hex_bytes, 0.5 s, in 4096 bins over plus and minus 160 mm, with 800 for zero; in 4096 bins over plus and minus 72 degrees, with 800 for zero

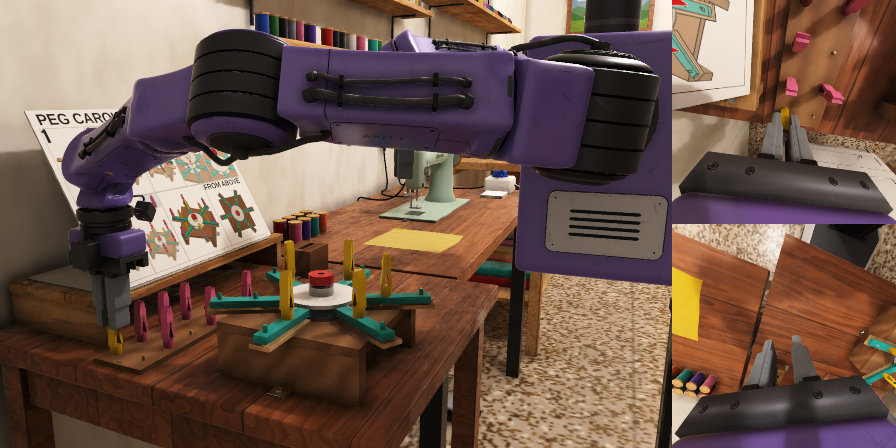R 126 130 1091, 0 100 0, 7 0 -100, 24. L -305 286 746, -1 100 0, 89 1 -45, 11. Base. Camera 346, 0 21 98, 100 1 0

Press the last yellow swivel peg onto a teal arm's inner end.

800800800800800800BE97FF8016B2800800807FFE800800800
